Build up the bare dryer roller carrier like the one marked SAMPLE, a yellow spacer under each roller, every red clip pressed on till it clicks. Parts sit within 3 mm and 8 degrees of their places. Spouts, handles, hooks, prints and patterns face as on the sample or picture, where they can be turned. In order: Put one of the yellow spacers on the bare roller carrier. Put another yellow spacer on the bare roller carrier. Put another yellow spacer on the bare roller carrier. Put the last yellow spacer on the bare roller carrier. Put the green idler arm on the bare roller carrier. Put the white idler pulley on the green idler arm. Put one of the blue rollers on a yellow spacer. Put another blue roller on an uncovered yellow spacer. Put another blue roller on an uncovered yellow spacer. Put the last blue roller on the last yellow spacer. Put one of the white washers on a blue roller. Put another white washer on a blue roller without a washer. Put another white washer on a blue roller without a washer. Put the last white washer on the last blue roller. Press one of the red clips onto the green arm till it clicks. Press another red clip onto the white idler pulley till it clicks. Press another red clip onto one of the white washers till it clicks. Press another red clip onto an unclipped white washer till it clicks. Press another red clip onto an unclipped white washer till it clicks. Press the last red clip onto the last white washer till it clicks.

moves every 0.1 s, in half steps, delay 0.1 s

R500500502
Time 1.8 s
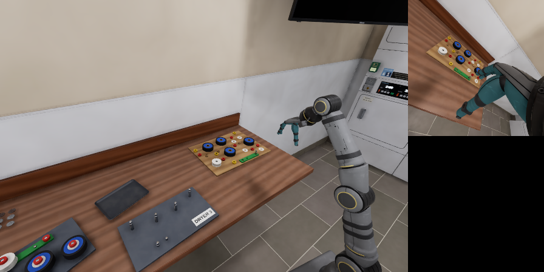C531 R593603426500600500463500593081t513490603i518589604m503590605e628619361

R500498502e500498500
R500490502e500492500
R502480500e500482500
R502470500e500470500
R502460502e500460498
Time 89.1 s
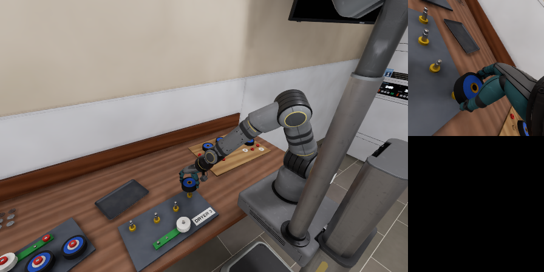C531 R489654406500600500410500544066t512502605i518580606m504580606e564550377

R500530502
R502534502
R502538502
R502538500t502514500i499490501
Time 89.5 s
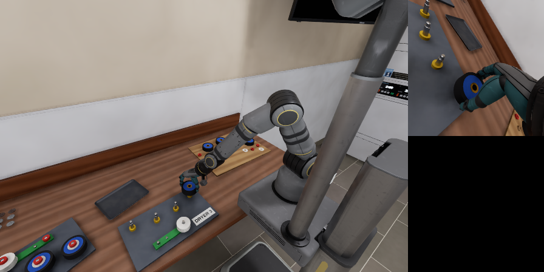C531 R489660406500600500410500544066t512502605i518580606m504580606e560552381

R500536502
R500522502
hold
hold
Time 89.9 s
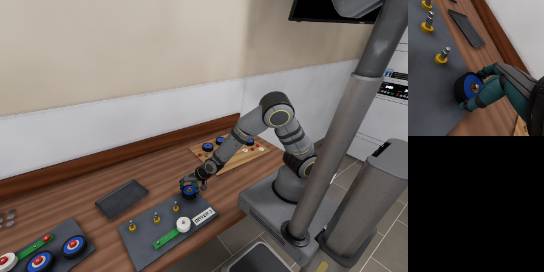C531 R489666406500600500410500544066t513501605i518580606m503580605e556554384

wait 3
Rt500511501i499492501m500499500
R502494504t500504500i500497500
R503482510t500499500i500501500m500501500
R507468522t500499500i500502500m500502500
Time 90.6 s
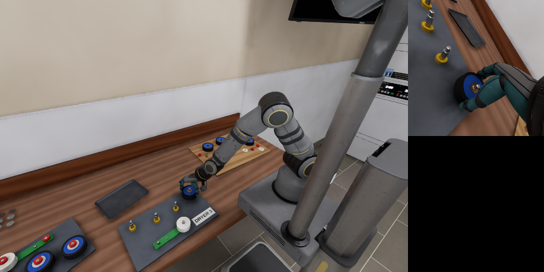C531 R489666406500600500410500544067t513501605i518580606m503580605e555554384

R513458553500504500500t500499500i500502500m500503500
R521460585500506500500t500498500i500502500m500503500
R529472612500510500500t500493499i500505499m500506500
R532484628500512500500t500492499i500506499m500507500
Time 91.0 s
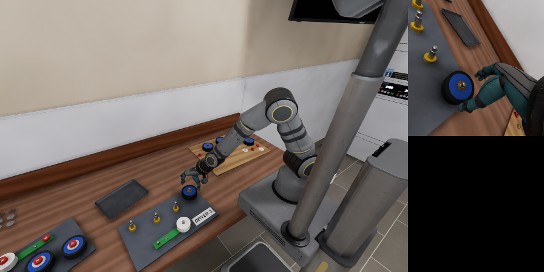C531 R490660413500600500411500545071t513499605i518582606m503582606e559551387

R534492636500514500500t500493499
R535494638500514500500
R535496638500516500500i500501500
R535496638500518500500t499499500
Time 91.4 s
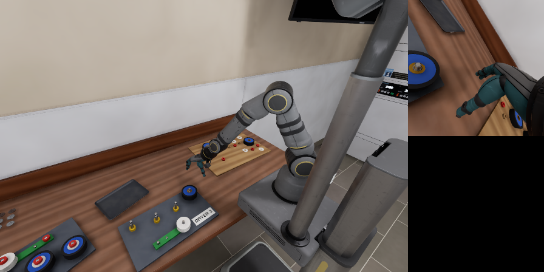C531 R495658435500600500414500551081t513490604i518588605m503589606e562550401

R535498638500518500500
R536498638500518500500
R537498640500518500500
R536498638500518500500
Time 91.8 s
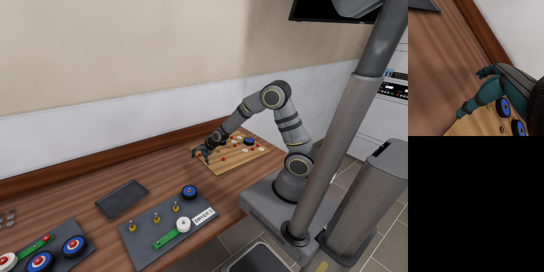C531 R500658458500600500420500560081t513489603i518589604m503589606e565552414

R535498638500518500500
R535498638500516502500
R534500634500514502500
R532506628502512502500
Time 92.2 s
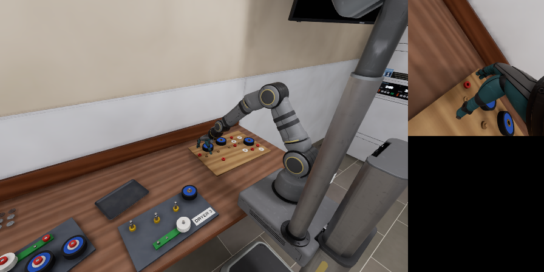C531 R506658481500600499426501568081t513490603i518589604m503589606e568557426

R529518610502510500500
R521528589
R516536559500504500500
R510538533
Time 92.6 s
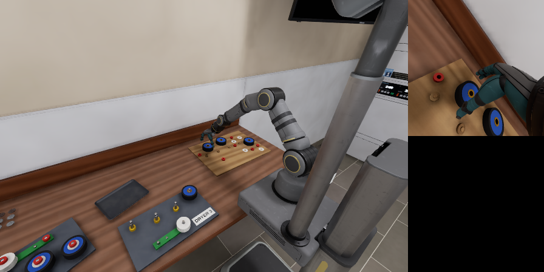C531 R510660501500600500431500572081t513490603i518589604m503589606e570565436

R505528514
hold
hold
hold
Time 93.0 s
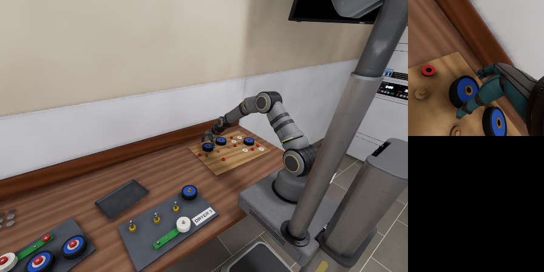C531 R512665505500600499431500573081t513490603i518589604m503589606e570569440

hold
hold
hold
R500498498
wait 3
R502512500t500504501i500495501m500498500
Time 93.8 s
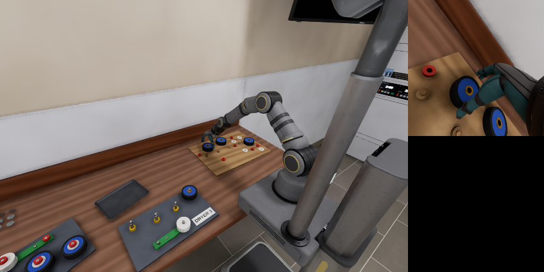C531 R511665505500600500431500573081t513490603i518589604m503589606e570569440

R502522500t500510501i500493501m500492500
R502528500t500512501i500493501m500489500
R500522500i500495500m500490500
R500514500t500500501i500495500m500496500
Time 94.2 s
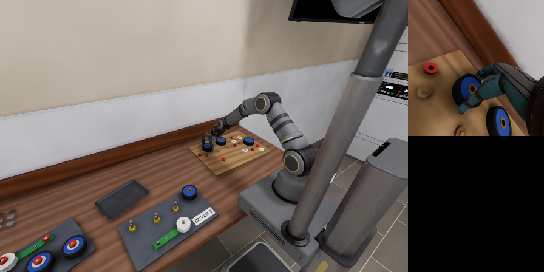C531 R512668504500600500431500573071t512497604i518582605m503581606e569570441

Rt500496500i500496500m500501500
Rt500501500m500498500
R502498500t501510502i499494501m500496500
R502486498t501517502i499491501m500494499
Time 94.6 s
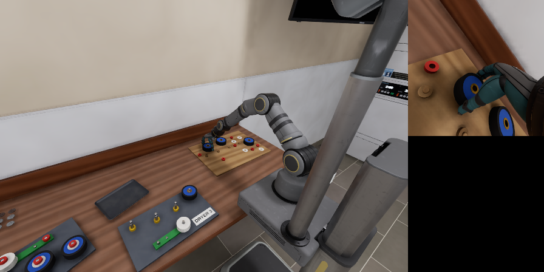C531 R511670504500600500431500573070t512496605i518579605m503579605e569572441

R500470492i499490501
R490454471500498500500i500489501m501493500
R482444443500496500500t500512501
R471446414500492500500t499512501
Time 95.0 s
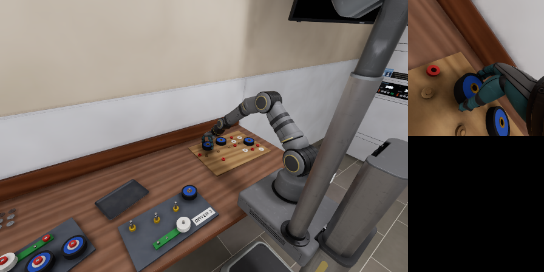C531 R511665502500600500431500572066t513500606i518578606m503578605e569569439

R465456392500490500500
R460468378500486500500
R460476372500484500500
R460480370500482500500
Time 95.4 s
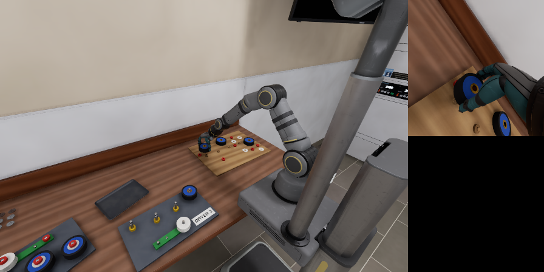C531 R505658484500600500426500568066t512499606i518578606m504578606e568559429

R458480370498482500500
R458480370498480500500
R458480370498480500500
R458480370500480500500
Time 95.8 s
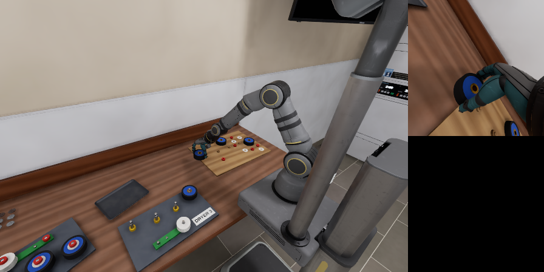C531 R498655462500600500419500559066t512499606i518578606m504578606e566553417

R458478370500478500500
R458478370500478500500
R458478372500478500500
R458480370498480500500
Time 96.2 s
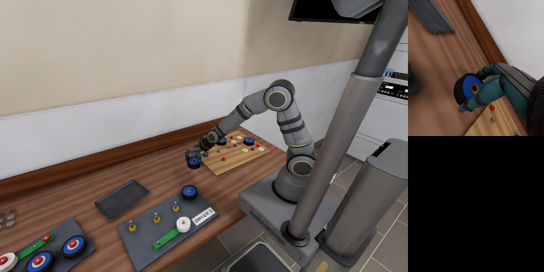C531 R491652439500600500413500549066t512499605i518578606m504578606e564549404

R458480370498480500500t501513501m500494499
R458480370498480500500
R458480370500480500500
R458480370500482500500
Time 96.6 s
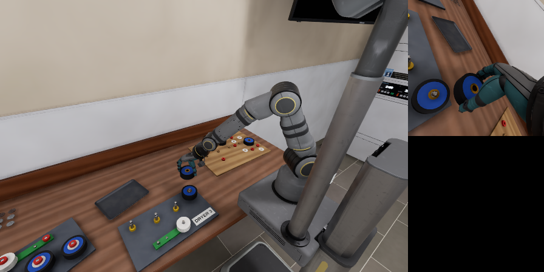C531 R484648418500600500408500538066t512499605i518577606m503578605e564548392

R460482372500484500500
R463488384500488500500
R470498400500490500500
R477510425500492500500
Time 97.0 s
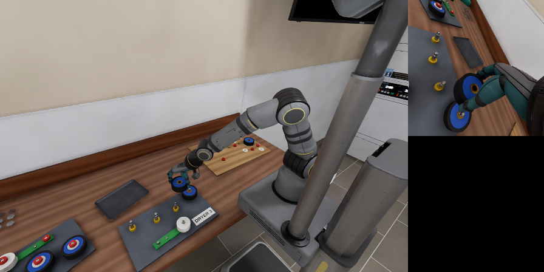C531 R478646397500600500405500530066t512499605i518577606m503578605e564550380

R485518447
R490522471
R495520484
R500514496
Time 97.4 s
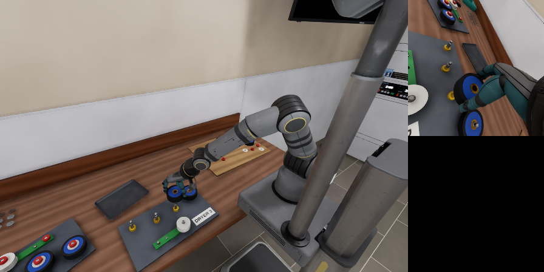C531 R475649387500600500404500528066t512499605i518577606m503578605e562552373

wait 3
R500498502
hold
R500500502498500502500
R500504502494500504500
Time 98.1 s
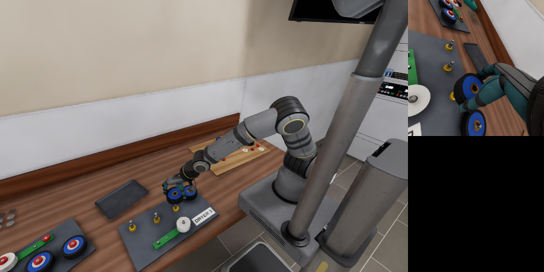C531 R475650387500600500404500528066t512499605i518577606m503578605e561553373

R498510502494500506500
R500522504
R500530502
R500532502
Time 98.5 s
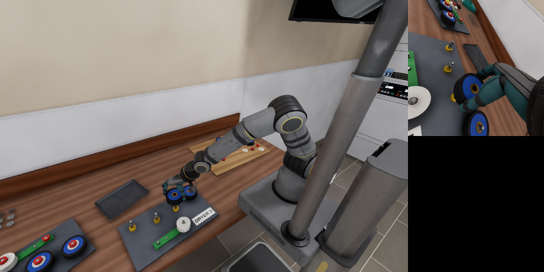C531 R474652387498600498404498528066t512499605i518577606m503577605e559553375

R500530502
R500528502
R502532502
R502536502
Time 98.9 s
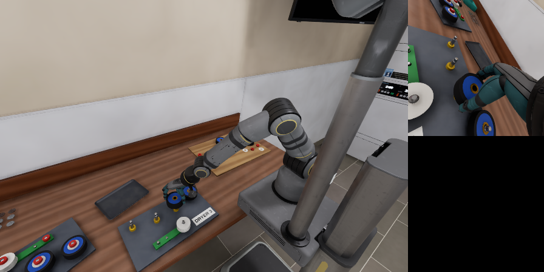C531 R474658387497600498404498528066t512499605i518577606m503577605e556556375

R502540502
R502540502
R502540502t501515502i499492501m500496501
R498526502
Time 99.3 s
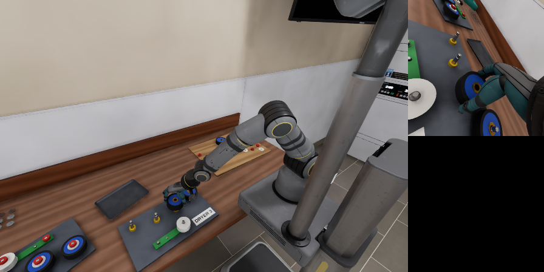C531 R475663387497600498404498528067t512498605i518577606m503577605e553558375

hold
hold
Ri500490500m501495499
hold
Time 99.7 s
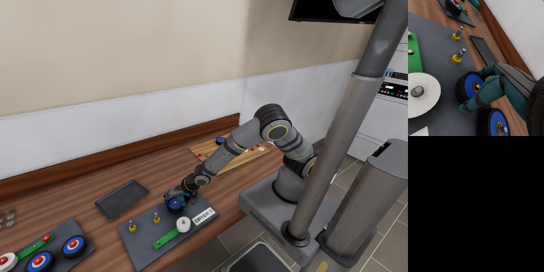C531 R475667387498600498404498528068t512498605i518578606m503578606e551560375

Rt500511501i500492500m500496499
Rt500504500i499498500m500499500
R498492504t500499500i499501500m500501500
R502478508i500502500
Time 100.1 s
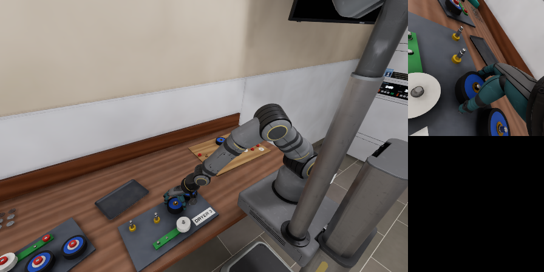C531 R475667387498600498404498528068t512498605i518578606m503578605e551560375

R507464518t500498500i500503500m500503500
R521456545502500496500t500499500i500503501m500503501
R535456576506502494500t500496499i500506499m500509500
R546466603504504494500t500495499i500506499m500509500
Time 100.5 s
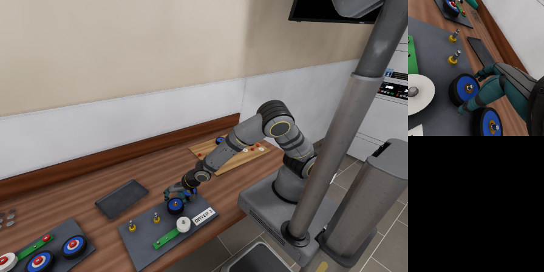C531 R475662389498600498404498528073t512495605i518582606m503580606e554557377

R555480619504506496500i500505499
R558492627500506500500t501497499
R560498631500506500500i500503499
R558498631500506500500
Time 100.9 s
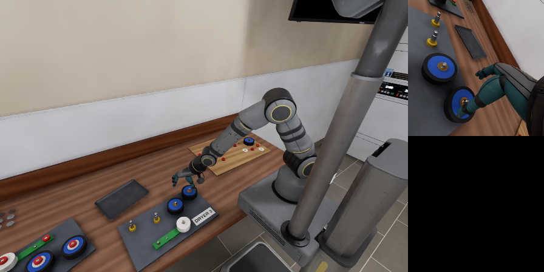C531 R484658408500600500405500530081t512491604i518586605m503589606e559551389

R560498631500508500500
R560498631500508500500
R560498633500510500500
R560498635500510500500
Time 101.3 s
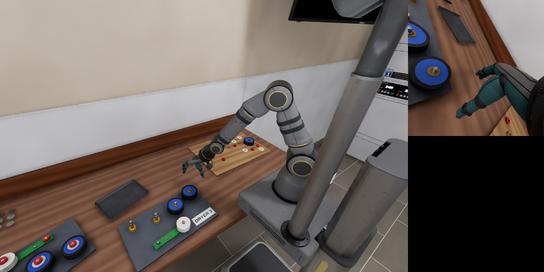C531 R493658429500600500406500534081t513490603i518588604m503589606e565550406

R560498633500510500500
R560500633500510500500
R560500633500510500500
R560500633500510500500
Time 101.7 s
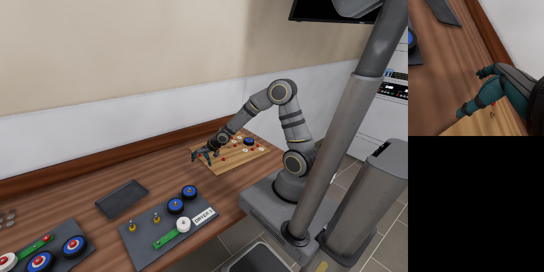C531 R502658451500600500408500538081t513490603i518589604m503589606e574551421

R562498632500510500500
R562498630500508500500
R560498631500508500500e568546562
R560500631500508500500
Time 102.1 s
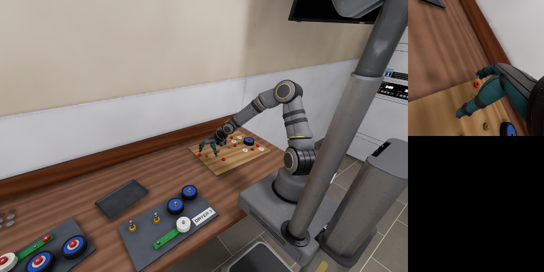C531 R512657473500600500410500543081t513490603i518589604m503589606e586558435

R560500631500508500500
R560500629500508500500
R558500629500508500500
R556502625
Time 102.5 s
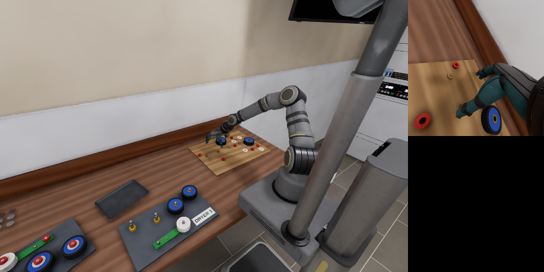C531 R522657495500600500412500547081t513490603i518589604m503589606e596567444

R555508621500506500500
R548520603
R539530584502504500500
R525538555
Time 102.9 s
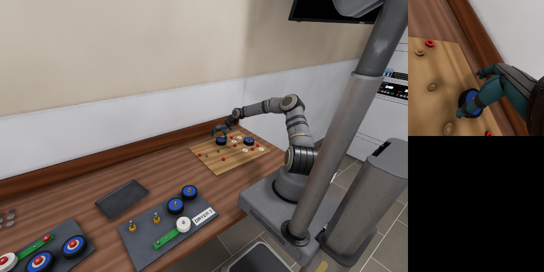C531 R531659516500600499413500550081t513490603i518589604m503589606e601579451

R514538531502502500500
R505528514
hold
hold
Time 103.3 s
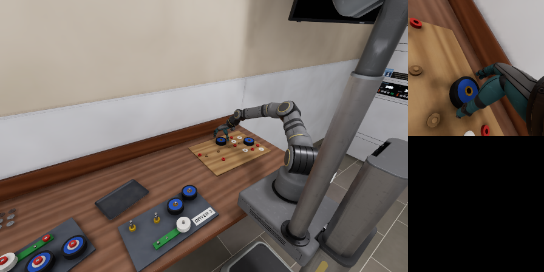C531 R534665523500600500414500551081t513490603i518589604m503589606e600587454

hold
hold
R502510500t500510501i500495501m500495500
R502520500i500489501m500489500
R502524500i500489501m500489500
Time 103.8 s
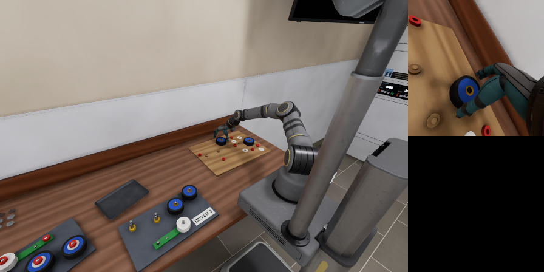C531 R534666523500600500414500551081t513492604i518587605m503588606e600587454

R500520500t500502501i500496500m500501500
Rt500507501i500503500m500503500
R500508500t500514501i500499501m500501500
R500502500t500519500i499494502m500496500
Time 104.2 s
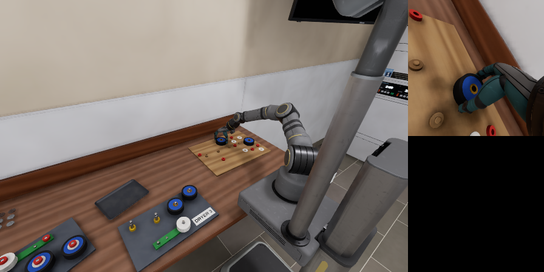C531 R534669523500600500414500551071t513498605i518580606m503583606e600589455

R500498500i499491502
R498486498i499488502m500494500
R495470490
R482452467500498500500t501515500
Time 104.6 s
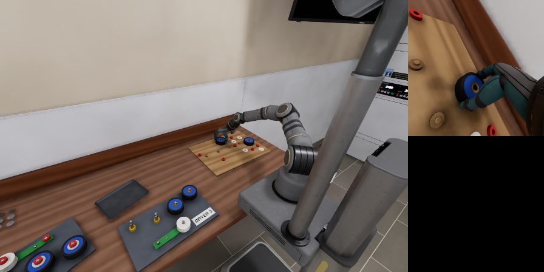C531 R534669523500600500414500551066t513503605i518583606m503582606e600589455

R468444440i500490501m501496500
R452452409500496500500
R441462387500494500500
R436474376500492500500
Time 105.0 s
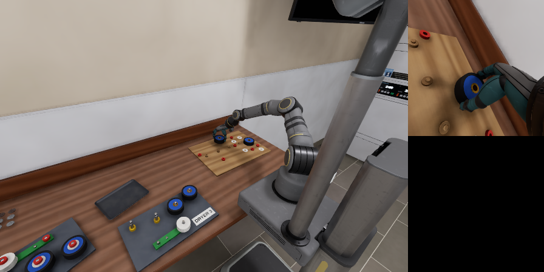C531 R530661515500600500414500550066t513502605i518580606m503581606e600579451

R434480372498492500500
R434484372498492500500
R434484372498492500500
R434484374500492500500
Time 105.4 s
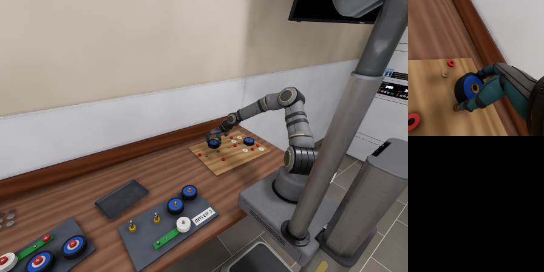C531 R519657493500600500411500546066t513502605i518581606m504581606e594566444

R432484372500490500500
R432484372500490500500
R432484372498488500500
R434484374498488500500
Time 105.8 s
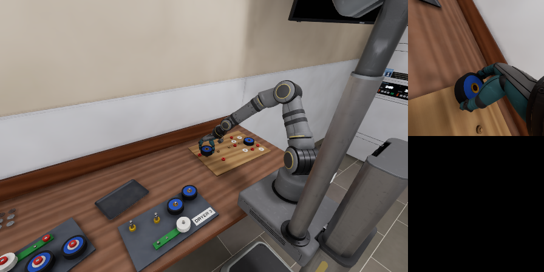C531 R508655472500600501409500542066t513502605i518581606m504581606e584556433

R434484374498488500500t502516500i499491501m500496500
R432484374500490500500
R432484372500490500500
R432482372500490500500
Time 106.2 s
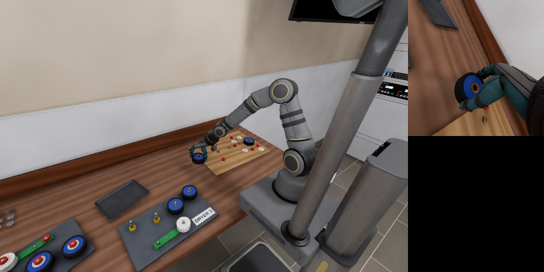C531 R497653450500600500406500535066t513502605i518581606m503581606e574551421

R432482372500488500500
R432482372500488500500
R432482372500488502500
R432482370500490502500
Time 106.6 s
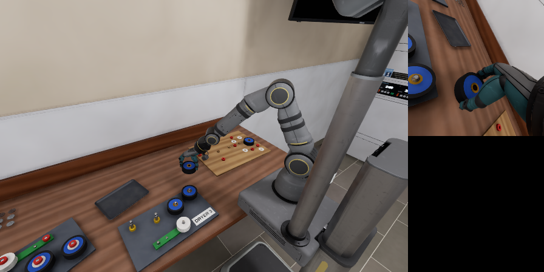C531 R485650429501600500405501530066t514503605i518581606m503581606e566549407

R432484370500490502500
R432484370500490500500
R432484370500490500500e470520440
R434482372500490500500e471522444
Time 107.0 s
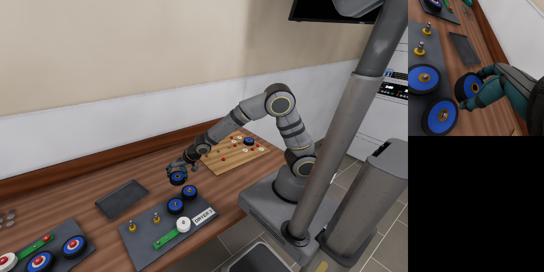C531 R474648407500600500403500525066t514503605i518581606m503581606e560550393

R436484374e469526448
R441490383498494502500e467530448
R448500397498494502500
R459512422
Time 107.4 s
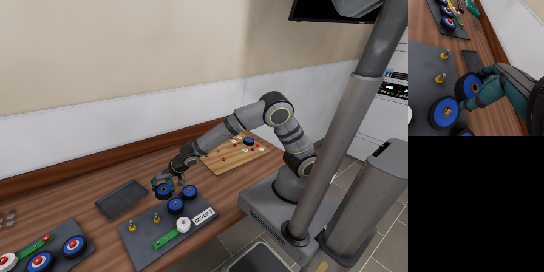C531 R463645385500600500402500520066t514503605i518581606m503581606e555554384

R471520446
R484524469500498500500
R493522484
R498516496
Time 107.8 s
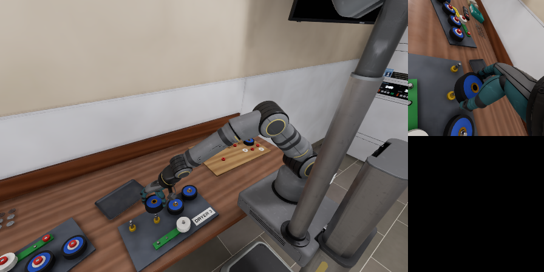C531 R457648374500600500402500518066t514503605i518581606m503581606e550560378

R500506500t500516500
hold
hold
hold
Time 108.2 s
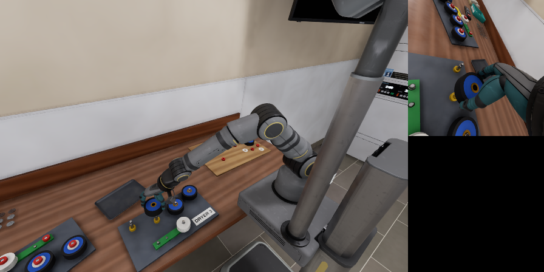C531 R457650373500600500402500518066t514503605i518581606m503581606e549561378

hold
R500498504
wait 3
R506500502
R508506502
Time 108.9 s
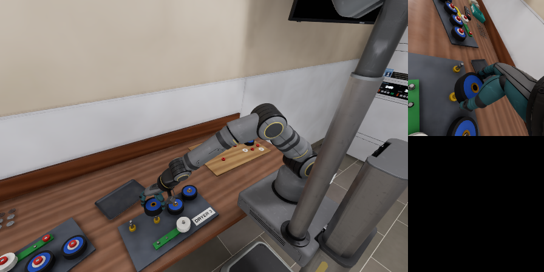C531 R457650373500600500402500518066t513503605i518581606m503581606e549561378

R508516502
R504526502
R502532502
R502532502
